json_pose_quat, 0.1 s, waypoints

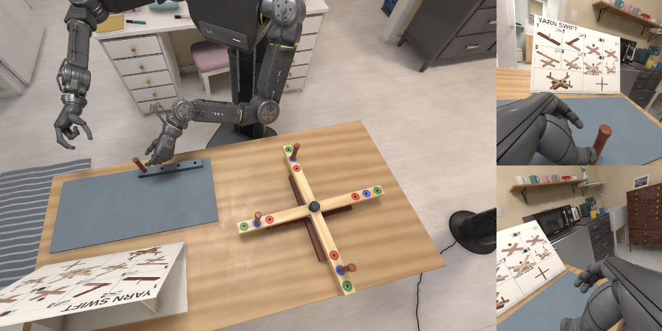R 672 -213 171, 35 74 -58, 90 -43 0, 44, tips 12 11 104, 20 68 105, 5 68 105, -8 34 55, -17 33 50. L 606 -34 106, 49 -62 -61, -79 -61 0, 18, tips 12 -18 105, 12 -60 106, 6 -36 62, -9 -33 56, -18 -33 50. Base. Camera 807 435 767, -44 -21 -88, -45 89 1
{"right": {"position": [0.672, -0.213, 0.171], "rotation": [0.249, -0.750, -0.475, -0.388], "gripper": 0.044, "thumb": [0.012, 0.011, 0.104], "index": [0.020, 0.068, 0.105], "middle": [0.005, 0.068, 0.105], "ring": [-0.008, 0.034, 0.055], "little": [-0.017, 0.033, 0.050]}, "left": {"position": [0.606, -0.034, 0.106], "rotation": [0.193, 0.806, -0.394, 0.397], "gripper": 0.018, "thumb": [0.012, -0.018, 0.105], "index": [0.012, -0.060, 0.106], "middle": [0.006, -0.036, 0.062], "ring": [-0.009, -0.033, 0.056], "little": [-0.018, -0.033, 0.050]}, "base": [0.000, 0.000, 0.000]}

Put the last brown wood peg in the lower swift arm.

{"right": {"position": [0.672, -0.212, 0.172], "thumb": [0.012, 0.012, 0.104], "ring": [-0.008, 0.034, 0.054]}, "left": {"position": [0.607, -0.035, 0.106], "rotation": [0.194, 0.806, -0.394, 0.397], "little": [-0.018, -0.033, 0.049]}, "base": [0.000, 0.000, -0.001]}
